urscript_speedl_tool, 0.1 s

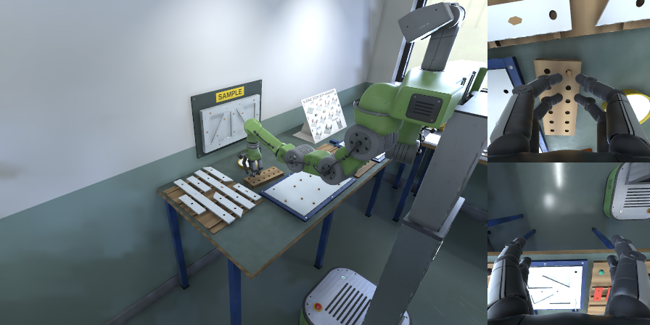R 913 680 1309, 0 100 0, -73 0 -68, 126, tips 18 -74 147, 18 74 147, -18 74 147, -18 -74 147. L 42 753 1163, 0 100 0, -59 0 80, 19, tips 18 17 146, 18 -18 147, -18 -17 147, -18 17 147. Base. Camera 809, 0 51 86, 100 0 0

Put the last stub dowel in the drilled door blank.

speedl(in_tool([0.000, 0.000, 0.000, 0.00, 0.00, 0.00]), a=5) # right
rq_move(0) # right
set_thumb([0.000, 0.000, 0.000]) # right
set_index([0.000, 0.000, 0.000]) # right
set_middle([0.000, 0.000, 0.000]) # right
set_ring([0.000, 0.000, 0.000]) # right
speedl(in_tool([0.000, 0.000, 0.000, 0.00, 0.00, 0.00]), a=5) # left
rq_move(217) # left
set_thumb([0.000, 0.000, 0.000]) # left
set_index([0.000, 0.000, 0.000]) # left
set_middle([0.000, 0.000, 0.000]) # left
set_ring([0.000, 0.000, 0.000]) # left
set_base([0.000, 0.000, 0.00])
